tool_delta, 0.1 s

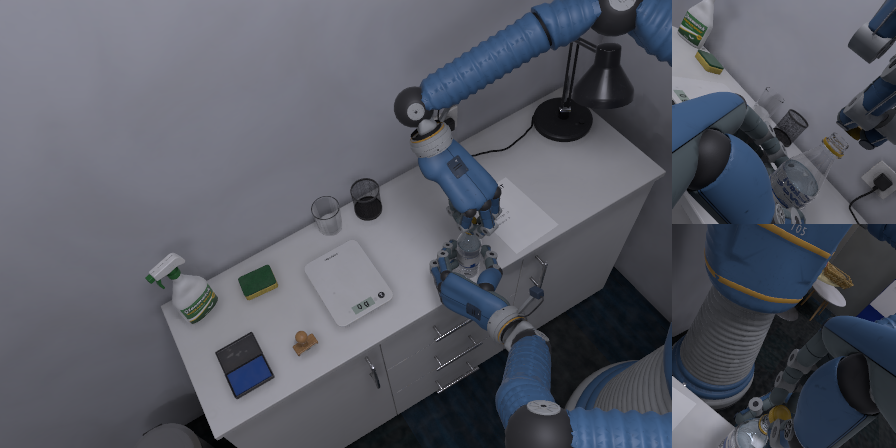R 133 1171 764, 1 100 0, 62 -1 -78, 22, tips 26 51 198, 41 97 200, 11 100 200, -19 67 96. L 131 1316 754, 16 34 92, 98 0 -18, 53, tips 27 -34 198, 36 -114 200, 7 -113 200, -22 -108 194. Camera 1425, -13 83 55, 99 15 0

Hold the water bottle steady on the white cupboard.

R503498506500500500485t500505499i500498499m500498500r500500500 L500500500500500500485t503466492i500522495m500511497r500504499
